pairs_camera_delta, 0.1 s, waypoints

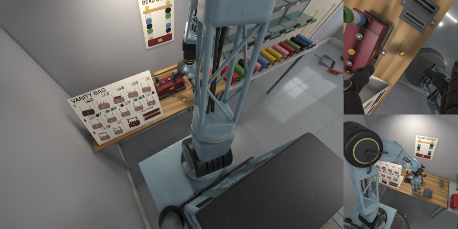R 81 -175 846, -3 50 86, 84 48 -25, 114, tips 0 -73 176, 30 119 162, 0 64 178, -30 124 157. Camera 799, 0 -51 -86

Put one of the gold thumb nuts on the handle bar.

position x=+2 y=+41 z=+68 rotation rx=+0.1 ry=+0.4 rz=+1.2 grip=-23 thumb thumb_x=+0 thumb_y=+10 thumb_z=+0 index index_x=+0 index_y=+6 index_z=-6 middle middle_x=+0 middle_y=-15 middle_z=+0 ring ring_x=+0 ring_y=+0 ring_z=+0
